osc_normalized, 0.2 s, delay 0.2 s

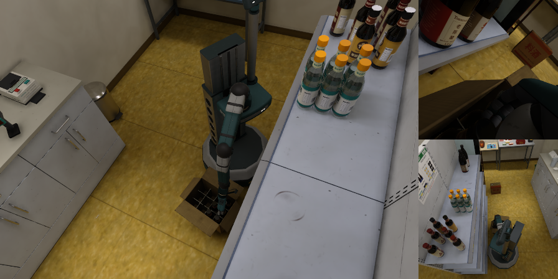R 377 -373 250, 0 0 -100, 63 -78 0, 43, tips 15 18 124, 21 75 125, 4 76 125. Base. Camera 900 -599 2104, -49 21 -85, 53 84 -10

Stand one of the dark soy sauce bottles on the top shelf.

[0.000, 0.000, 0.000, 0.000, 0.000, 0.000, 0.74, 0.003, 0.008, -0.005, 0.000, -0.007, 0.000, 0.003, 0.011, -0.001, 0.000, 0.000, 0.000]
